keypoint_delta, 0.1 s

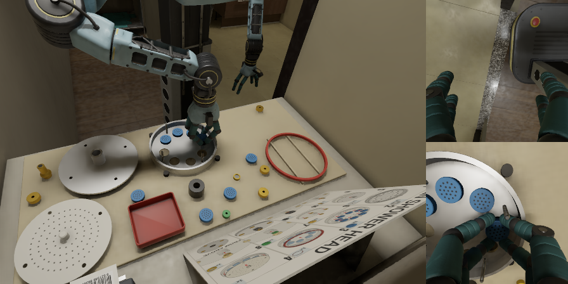R 9 519 508, 0 100 0, 94 0 34, 5, tips 20 -10 130, 19 11 131, -19 10 130, -19 -11 130. L 232 718 1095, 0 100 0, -80 0 -59, 112, tips 19 66 131, 19 -66 131, -19 -66 131, -19 66 131. Base. Camera 1358, 6 73 68, 100 -8 0

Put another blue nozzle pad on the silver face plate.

R500501500504500502496500499t499500500i500498499m500500501r500502499 L500500500 B500500500
